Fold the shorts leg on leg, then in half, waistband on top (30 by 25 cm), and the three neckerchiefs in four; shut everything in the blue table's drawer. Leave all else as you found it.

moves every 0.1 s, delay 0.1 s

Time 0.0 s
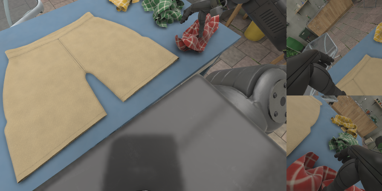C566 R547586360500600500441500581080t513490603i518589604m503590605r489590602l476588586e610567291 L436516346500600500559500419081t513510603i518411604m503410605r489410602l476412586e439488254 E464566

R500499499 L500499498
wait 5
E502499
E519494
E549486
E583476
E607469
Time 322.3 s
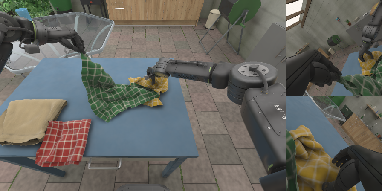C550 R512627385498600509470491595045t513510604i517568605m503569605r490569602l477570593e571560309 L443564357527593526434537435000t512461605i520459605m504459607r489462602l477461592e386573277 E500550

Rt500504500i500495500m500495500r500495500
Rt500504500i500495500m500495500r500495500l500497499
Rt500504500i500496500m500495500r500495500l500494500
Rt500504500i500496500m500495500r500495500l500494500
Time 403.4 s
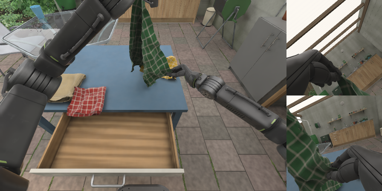C550 R533597367416545531524478595000t512531606i518543606m502541607r489538602l477540592e610587271 L495521377513556582492583445000t513462605i520459605m504461606r489462602l477461592e427559309 E500550

R518469498511504487500 L480497495
R517466498511504487500 L479497495
R516464498511504487500e510482498 L479497495501501500500
R515462499512504486500e509482500 L478498495502501500500
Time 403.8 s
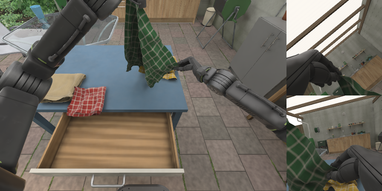C550 R540587367425552541524463590000t512531606i518543606m502541607r489538602l477540592e614583269 L488520376514554583491584446000t513462605i520459605m504461606r489462602l477461592e421559307 E500550

R513461499512504486500e508482501 L478497495
R512459499512505486500e506483502 L478497495502501499500
R510457499512505486500 L478497495
R509456499512505486500 L477498495502501499500
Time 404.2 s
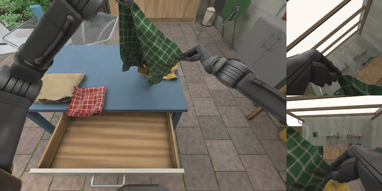C550 R545574367437557552521448583000t512531606i518543606m502541607r489538602l477540592e616576269 L482519375515553584491585448000t513462605i520459605m504461606r489462602l477461592e414561304 E500550

R507455499512504486500 L478498494
R505454499512504486500 L478497494502501500500
R503454499512504486500 L478497495
R501454500512505487500 L479497495501501500500
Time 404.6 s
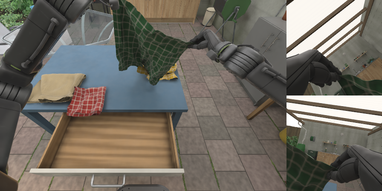C550 R548559368449559563515434574000t512531606i518543606m502541607r489538602l477540592e617571272 L475518373516551585491586450000t513462605i520459605m504461606r489462602l477461592e408562301 E500550

R499454500512505487500 L479497495501501500500
R497454500511504487500 L480497495
R497454500511504487500e494483515 L480497495502501500500
R497456500510504488500e494481515 L481497495
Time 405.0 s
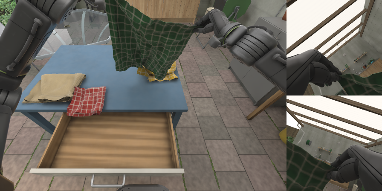C550 R548544368462557573507423564000t512531606i518543606m502541607r489538602l477540592e615566276 L468517372517550585490587451000t513462605i520459605m504461606r489462602l477461592e403562298 E500550

R496457500510504489500 L482498495502501499500e484500488
R495460500509503490500 L484498495e487500490
R493461500509503490500 L484498496
R492464500508503491500 L486498496501500500500
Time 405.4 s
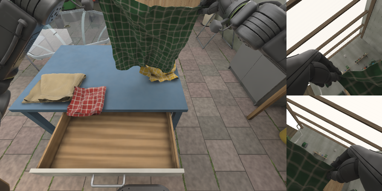C550 R547530369472553580499417555000t512531606i518543606m502541607r489538602l477540592e613560281 L462517371518548586490588453000t513462605i520459605m504461606r489462602l477461592e398562294 E500550

R491467500508503491500 L487498496
R491470500507503492500 L488498496501501500500
R492474499506502493500 L490498497501501500500
R495482499 L493499498
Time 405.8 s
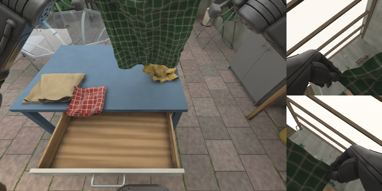C550 R545519370480549585492413548000t512531606i518543606m502541607r489538602l477540592e610556286 L458516370519548586490588454000t513462605i520459605m504461606r489462602l477461592e395562291 E500550

hold
hold
R500499498501500500500
hold
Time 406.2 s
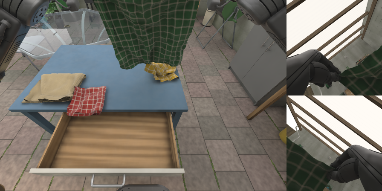C550 R544516370482547586490412546000t512531606i518543606m502541607r489538602l477540592e609555286 L457516370519547586490588454000t513462605i520459605m504461606r489462602l477461592e395563291 E500550

L500499498
hold
hold
hold
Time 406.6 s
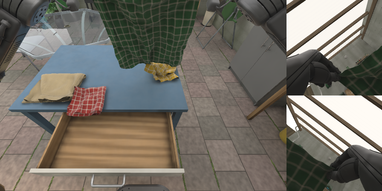C550 R544516370482547587490412546000t512531606i518543606m502541607r489538602l477540592e609555286 L457516370519547586490588454000t513462605i520459605m504461606r489462602l477461592e395563291 E500550

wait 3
R500496499e500496501 L500496499e500497500
R500491499e499492501 L500491499e500492500
R500485499e499485501 L500485498e500486500
R500479498e499480501 L500479498e501481500
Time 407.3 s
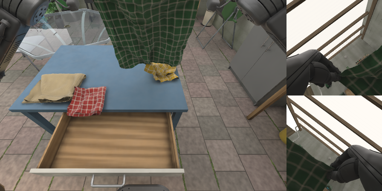C550 R544516370482547587490412546000t512531606i518543606m502541607r489538602l477540592e609554286 L457516370519547586490588454000t513462605i520459605m504461606r489462602l477461592e395562291 E500550

R500474498e499475501 L500474498e501475501
R500468498e498472502 L500468498e502472502
R500467498e498470502 L500467498e502470502
R500467499e498470502 L500467499e502470502
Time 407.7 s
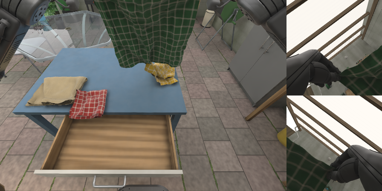C550 R544515370482547587490412546000t512531606i518543606m502541607r489538602l477540592e609553287 L457515370519547586490588454000t513462605i520459605m504461606r489462602l477461592e395561291 E500550

R500470499e499471501 L500469499e501470501
R500471499e499471501 L500471499e500471500
R500470498e499471501 L500469498e501471501
R500471498e499472501 L500471498e501472501
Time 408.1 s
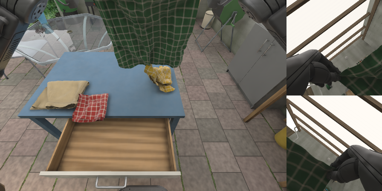C550 R544515370482547587490412546000t512531606i518543606m502541607r489538602l477540592e609553287 L457515370519547586490588454000t513462605i520459605m504461606r489462602l477461592e395561291 E500550

R500472498e499474501 L500472498e501474501
R500474498e499475501 L500475498e501475500
R500473498e499474501 L499473499e501474500
R500471498e499472501 L500470499e501472501
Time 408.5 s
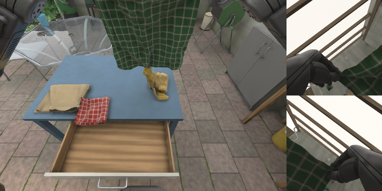C550 R544514370482547587490412546000t512531606i518543606m502541607r489538602l477540592e609553287 L457515370519547586490588454000t513462605i520459605m504461606r489462602l477461592e395560291 E500550

R500471499e499472501 L500471498e501472501
R500473499e499474501 L500473498e501474501
R500474499e499475501 L500474498e501476500
R500473498e499474501 L500473498e501474501
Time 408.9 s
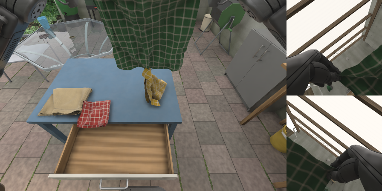C550 R544514370482547587490412546000t512531606i518543606m502541607r489538602l477540592e609553287 L457514370519547586490588454000t513462605i520459605m504461606r489462602l477461592e395560291 E500550

R500474498e499475501 L500474498e501475501
R500477498e499477501 L500477498e500477500
R500477498e499478501 L500477499e501478500
R500474498e499475501 L500474499e501475501
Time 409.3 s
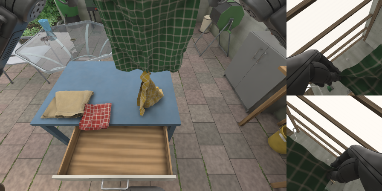C550 R544514370482547586490412546000t512531606i518543606m502541607r489538602l477540592e609553287 L457514370519547586490588454000t513462605i520459605m504461606r489462602l477461592e395560291 E500550

R500475498e499476501 L500475499e501476501
R500476498e499477501 L500476498e501478500
R500480498e500478500 L499480498e500479499
R500484498e500482500 L500484498e500483499
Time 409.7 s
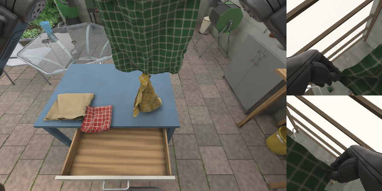C550 R544514370482547587490412546000t512531606i518543606m502541607r489538602l477540592e609553286 L457515370519547586490588454000t513462605i520459605m504461606r489462602l477461592e395561291 E500550

R500491499 Le500490499
hold
hold
hold
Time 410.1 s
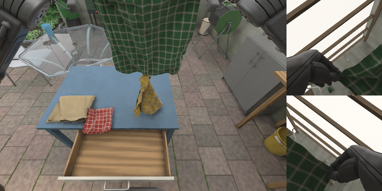C550 R544517370482547587490412546000t512531606i518543606m502541607r489538602l477540592e609556286 L457517370519547586490588454000t513462605i520459605m504461606r489462602l477461592e395563291 E500550

hold
hold
hold
hold
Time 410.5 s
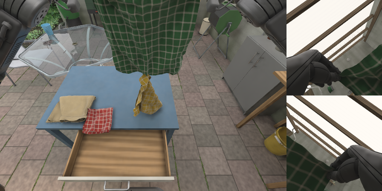C550 R544517370482547587490412546000t512531606i518543606m502541607r489538602l477540592e609555286 L457517370519547586490588454000t513462605i520459605m504461606r489462602l477461592e395563290 E500550

hold
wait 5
R499498494 L499498494501500500500
R499498490501499500500 L498498491502501500500
R499497486502498501500 L497497487503502499500
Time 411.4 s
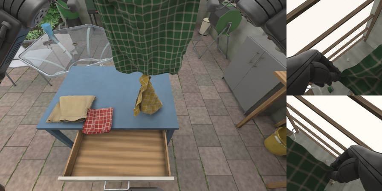C550 R544516369482547587490412546000t512531606i518543606m502541607r489538602l477540592e610555286 L457517370519547586490588454000t513462605i520459605m504461606r489462602l477461592e394563290 E500550

R498497483503498501500 L497497483503502499500
R498496481504498501500 L496497481503502499500
R498497480504498501500 L496496480504502499500
R498496479504497501500 L496496479504503499500
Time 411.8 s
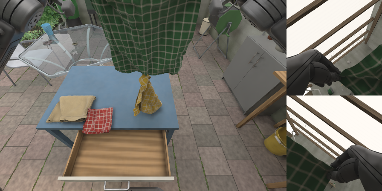C550 R543516364480544588490410542000t512531606i518543606m502541607r489538602l477540592e612557283 L456516365521544587490590458000t513462605i520459605m504461606r489462602l477461592e391564287 E500550

R498496478505497501500 L496496478505503499500
R498496477505497501500 L496496477505503499500
R498496477505497501500 L496496477505503499500
R498496477504497501500 L495496477505503499500
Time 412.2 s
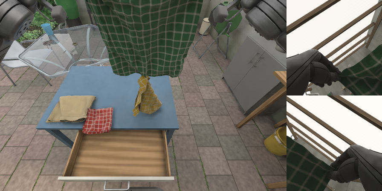C550 R542514358476538589490408537000t512531606i518543606m502541607r489538602l477540592e614558280 L454514358525539589490592463000t513462605i520459605m504461606r489462602l477461592e387565282 E500550

R498497479504497501500 L496497478504503499500
R498497480504497501500 L496497480504502499500
R498497481504498501500 L497497482504502499500e490499486
R498497484503498501500 L497497484503502499500e492499488
